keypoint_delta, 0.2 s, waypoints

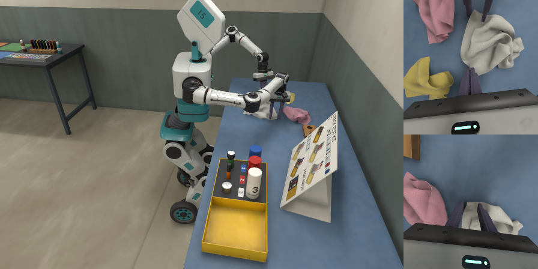R 438 874 1450, 0 100 5, -100 0 5, 42. L 404 837 1639, 11 97 -24, -91 0 -41, 2. Base. Camera 888, -1 57 82, 100 1 0

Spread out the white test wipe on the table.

R499502500497500501506500501 L501500500494501500503501503 B500500500
